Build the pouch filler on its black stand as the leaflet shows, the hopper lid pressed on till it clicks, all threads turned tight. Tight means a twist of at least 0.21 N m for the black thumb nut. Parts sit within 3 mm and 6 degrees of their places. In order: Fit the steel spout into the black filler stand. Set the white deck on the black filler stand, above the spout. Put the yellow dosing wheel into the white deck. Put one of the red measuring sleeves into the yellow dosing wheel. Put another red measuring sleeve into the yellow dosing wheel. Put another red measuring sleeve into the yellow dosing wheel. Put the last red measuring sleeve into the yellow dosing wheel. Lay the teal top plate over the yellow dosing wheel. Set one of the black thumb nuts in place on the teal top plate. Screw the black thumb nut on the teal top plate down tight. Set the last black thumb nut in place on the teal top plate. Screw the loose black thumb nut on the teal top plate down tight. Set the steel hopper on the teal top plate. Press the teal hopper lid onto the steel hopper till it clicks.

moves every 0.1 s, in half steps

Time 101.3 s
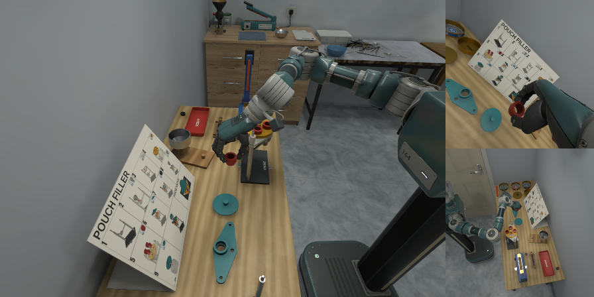C540 R508616384499600500400499492028t515525624i524568625m506569625r489543556l478542551e569577458

R553446613501516498500
R551444613500518498500
R551444613501518498500
R553444613501518498500
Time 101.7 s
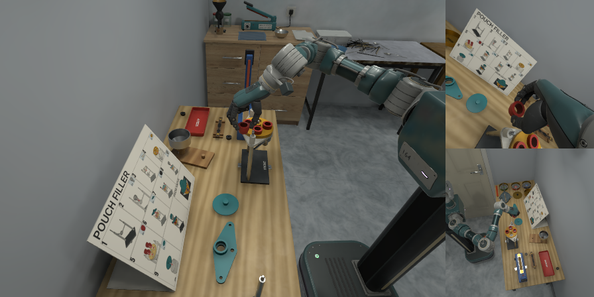C540 R519604407499600500400499504028t515525624i524568625m506569625r489543556l478542551e584574474

R552446611501516498500
R553450613500516500500
R553464615500518500500
R549504607501518498500
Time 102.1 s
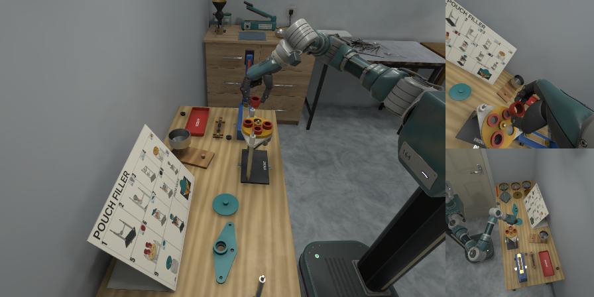C540 R529596431499600500401499516028t515525624i524568625m506569625r489543556l478542551e602575486

R544548592501514498500
R527584559502508500500t503515497
R516596529502504500500
R505580505
